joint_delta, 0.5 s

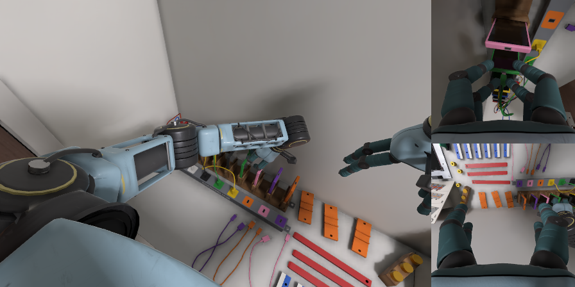R joints 94 36 -80 102 -84 101 157, 453 -111 427, 0 0 -100, 0 100 0, 112, tips 19 -66 131, 19 66 131, -19 66 131, -19 -66 131. L joints 54 14 -67 65 34 -100 51, 542 171 174, 5 41 -91, -99 -11 -10, 29, tips 19 23 131, 19 -22 131, -19 -12 132, -19 12 132. Torso joints 878. Base. Camera 118 43 773, 52 36 -78, 57 -82 0

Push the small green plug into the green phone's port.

L498501499494499508497499i500500500m500512495r500488495
